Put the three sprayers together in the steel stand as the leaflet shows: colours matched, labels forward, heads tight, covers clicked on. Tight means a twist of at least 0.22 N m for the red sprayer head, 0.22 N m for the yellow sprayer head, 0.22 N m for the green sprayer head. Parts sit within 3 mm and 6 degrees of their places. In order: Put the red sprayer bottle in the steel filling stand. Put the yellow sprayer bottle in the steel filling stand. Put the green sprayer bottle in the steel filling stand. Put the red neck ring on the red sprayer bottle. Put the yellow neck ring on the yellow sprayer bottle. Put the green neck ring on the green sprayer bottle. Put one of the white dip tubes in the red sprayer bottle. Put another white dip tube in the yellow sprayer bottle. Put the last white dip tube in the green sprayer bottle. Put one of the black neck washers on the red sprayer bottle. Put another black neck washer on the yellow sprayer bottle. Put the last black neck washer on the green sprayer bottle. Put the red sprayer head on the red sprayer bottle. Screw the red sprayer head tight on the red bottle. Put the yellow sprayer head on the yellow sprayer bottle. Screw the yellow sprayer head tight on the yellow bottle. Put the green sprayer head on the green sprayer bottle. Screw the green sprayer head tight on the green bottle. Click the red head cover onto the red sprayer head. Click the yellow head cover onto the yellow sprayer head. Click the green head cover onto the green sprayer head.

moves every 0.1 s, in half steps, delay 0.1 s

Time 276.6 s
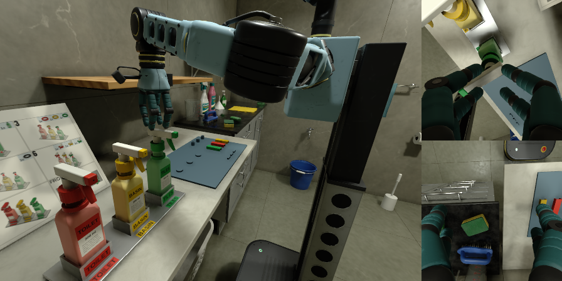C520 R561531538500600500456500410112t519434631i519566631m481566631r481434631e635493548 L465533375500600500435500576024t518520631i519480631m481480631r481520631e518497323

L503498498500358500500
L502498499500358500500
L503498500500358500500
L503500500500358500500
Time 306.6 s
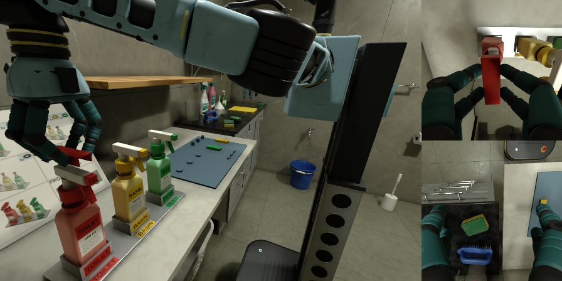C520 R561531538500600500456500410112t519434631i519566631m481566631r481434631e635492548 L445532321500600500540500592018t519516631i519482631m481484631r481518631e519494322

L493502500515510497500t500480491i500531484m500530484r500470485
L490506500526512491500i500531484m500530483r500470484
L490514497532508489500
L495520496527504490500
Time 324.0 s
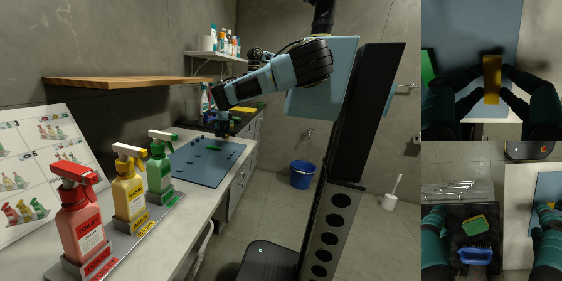C520 R561531539500600500456500410112t519434631i519566631m481566631r481434631e635492548 L518578498500600501540499592018t519518630i519483631m481483631r481517631e515520423

L454438383
L452444377
L451446375
L451448375
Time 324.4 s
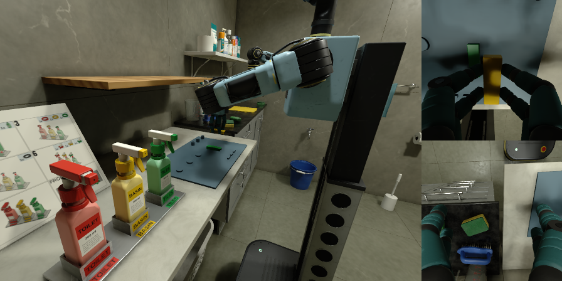C520 R561531539500600500456500410112t519434631i519566631m481566631r481434631e635493548 L511568481500600502540499592018t519518630i519483631m481483631r481517631e503519406

L451448375
L449448373
L449448373
L451448372e482458384
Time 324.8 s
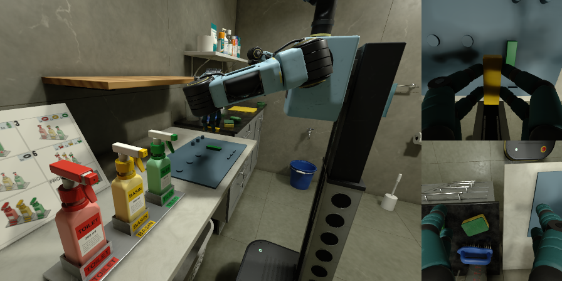C520 R561531539500600500456500410112t519434631i519566631m481566631r481434631e635493548 L503560461500600501540499592018t519518630i519483631m481483631r481517631e496517387

L451448372e491456383
L452448374e500454381
L451448375e511462386
L451448375
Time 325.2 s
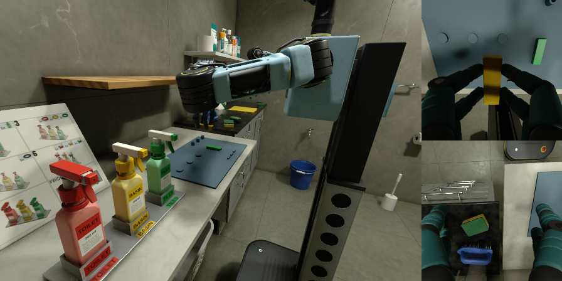C520 R561531539500600500456500410112t519434631i519566631m481566631r481434631e635493548 L495551441500600501540499592018t519518630i519483631m481483631r481517631e494511367

L449446373497502500500
L449446373
L452448374
L452448374
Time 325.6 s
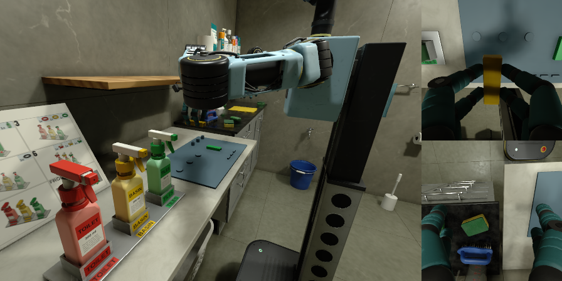C520 R561531539500600500456500410112t519434631i519566631m481566631r481434631e635493548 L487543421500600501541499591018t519518630i519483631m481483631r481517631e498505349

L451448375
L451448375
L449452373
L450460371
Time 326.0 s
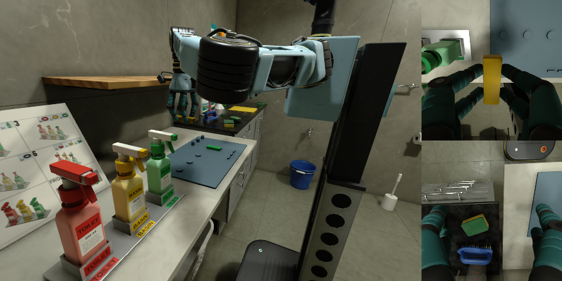C520 R561531539500600500456500410112t519434631i519566631m481566631r481434631e635493548 L478535402500600501541499591018t519518630i519483631m481483631r481517631e506500334

L449472369
L449484369
L449494369
L449500366
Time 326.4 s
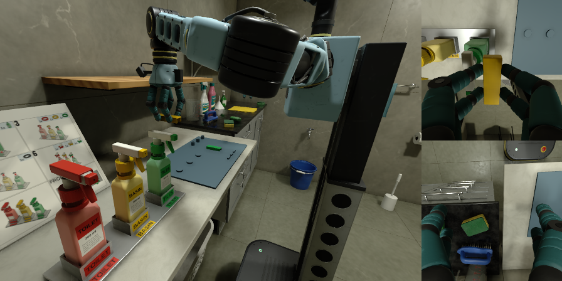C520 R561531538500600500456500410112t519434631i519566631m481566631r481434631e635493548 L470530381500600501541499591018t519518630i519483631m481483631r481517631e516495324

L449502366
L448502367
L452500377
L460502395
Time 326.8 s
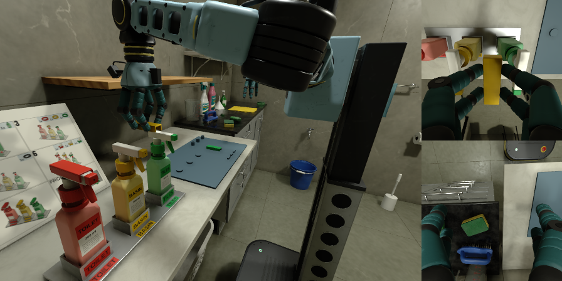C520 R561531538500600500456500410112t519434631i519566631m481566631r481434631e635493548 L461531360501600501541499591018t519518630i519483631m481483631r481517631e523493319

L472500424
L484500455
hold
hold
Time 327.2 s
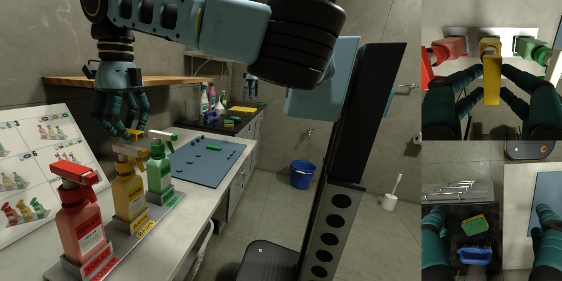C520 R561531538500600500456500410112t519434631i519566631m481566631r481434631e635493548 L456531348500600501541499591018t519518630i519483631m481483631r481517631e525492318

hold
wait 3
L504500502
hold
hold
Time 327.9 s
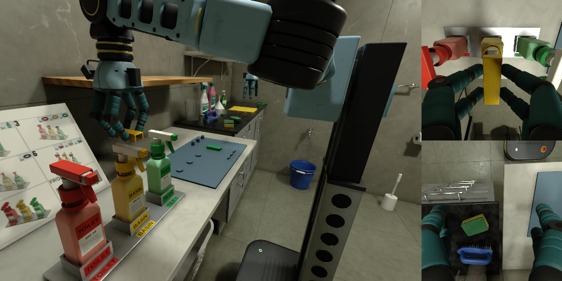C520 R561531538500600500456500410112t519434631i519566631m481566631r481434631e635493548 L456531347500600500541500591018t519518630i519483631m481483631r481517631e525492318

L503498500
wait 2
L494502499510500497500t500486494i500523489m500522490r500477489
L488508497522500493500t500481491i500529485m500528485r500471485
L488514494533500488500i500529484m500529485
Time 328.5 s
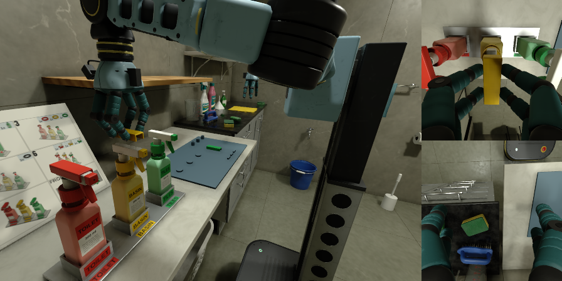C520 R561531538500600500456500410112t519434631i519566631m481566631r481434631e635493548 L456531348500600501541499591018t519517630i519484631m481483631r481517631e525492318

L490520490535500487500r500471485
L496522491531500488500
L500520493521500492500
hold
